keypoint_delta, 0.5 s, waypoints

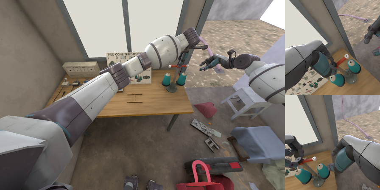R 455 471 656, -62 74 25, 37 0 93, 20, tips 21 30 153, 23 86 154, 8 54 93. L 287 461 690, -1 100 0, -13 0 -99, 15, tips 22 -33 153, 23 -83 154, 9 -55 86. Base. Camera 752, 0 78 63, 100 0 0

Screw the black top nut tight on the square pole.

R500500500498499496502499504t500500500i500500500m500500500 L500500500502500515498500485t497485498i505515497m500500502 B500500500
